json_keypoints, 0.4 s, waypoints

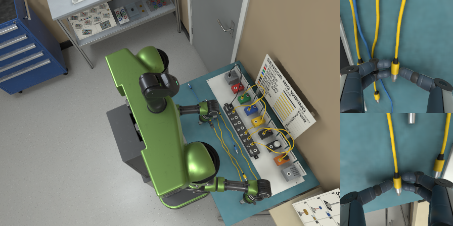R 327 -397 849, 17 -8 -98, 98 1 17, 16, tips 0 -15 125, 12 18 130, -12 18 131. L 325 148 849, 28 8 -96, -96 0 -28, 14, tips 0 13 124, 12 -18 131, -12 -19 131. Base. Camera 8 -379 2434, 6 40 -92, 92 -38 -11
{"right": {"points": [306.3, -387.2, 966.7, 309.4, -397.4, 845.8, 345.0, -397.1, 852.1], "thumb": [0.0, -15.0, 125.3], "index": [11.5, 18.4, 130.3], "middle": [-11.5, 18.1, 130.6]}, "left": {"points": [291.8, 138.1, 963.4, 308.4, 148.1, 843.8, 341.4, 148.0, 853.3], "thumb": [0.0, 13.2, 124.2], "index": [11.5, -18.0, 130.6], "middle": [-11.5, -18.6, 130.7]}, "base": [0.0, 0.0, 0.000]}

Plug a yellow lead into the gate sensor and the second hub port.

{"right": {"points": [307.1, -386.2, 959.9, 305.2, -396.3, 838.0, 352.0, -395.9, 846.5], "thumb": [0.0, -26.8, 134.1], "index": [11.5, 18.6, 130.3], "middle": [-11.5, 18.7, 130.0]}, "left": {"points": [293.4, 137.6, 957.2, 303.2, 148.2, 835.4, 351.2, 148.0, 849.6], "thumb": [0.0, 29.1, 135.2], "index": [11.5, -18.2, 130.7], "middle": [-11.5, -18.2, 130.8]}, "base": [0.2, -0.1, 0.000]}
